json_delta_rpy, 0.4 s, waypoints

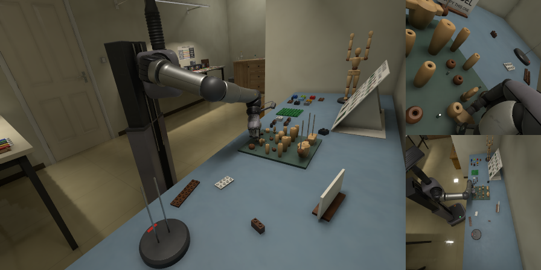R 489 -117 746, 13 -3 -99, -23 -97 0, 5, tips 12 27 105, 13 52 105, 5 37 56, -9 34 51. Base. Camera 432 -921 1143, -22 89 -40, 98 19 -12

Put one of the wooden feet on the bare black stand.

{"arm": {"position": {"x": 0.4, "y": -0.5, "z": 17.8}, "grip": 0.00, "thumb": {"thumb_x": 2.0, "thumb_y": 15.7, "thumb_z": -4.9}, "index": {"index_x": 1.8, "index_y": -12.7, "index_z": -4.4}, "middle": {"middle_x": 0.0, "middle_y": 0.0, "middle_z": -3.0}, "ring": {"ring_x": 0.0, "ring_y": 1.0, "ring_z": -3.2}}, "base": {"forward": 0.1, "left": 0.0, "turn_left": 0.0}}
